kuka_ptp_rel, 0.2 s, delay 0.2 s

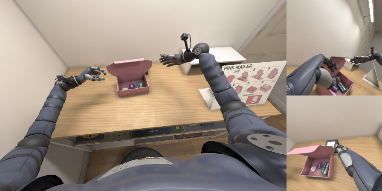R joints 39 42 -19 94 74 -75 54, 594 -214 1018, -10 78 -62, 94 -12 -31, 29, tips 55 104 74, 27 143 97, 4 153 102, -17 145 98, -40 123 85. L joints 35 33 -24 69 126 -61 -24, 606 157 994, -18 -93 -32, -87 30 -39, 22, tips 15 -29 125, 24 -66 125, 6 -65 125, -10 -40 66, -21 -39 60. Torso joints 711. Base. Head -10 55. Camera 122 -13 1412, 57 -10 -81, -18 -98 0

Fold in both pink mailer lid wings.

R: PTP_REL {A1 0.57, A2 -2.53, A3 1.66, A4 -5.35, A5 3.60, A6 0.61, A7 0.28}
R: GRIP(28.9)
L: PTP_REL {A1 0.63, A2 1.58, A3 -2.13, A4 1.93, A5 -1.29, A6 3.57, A7 10.20}
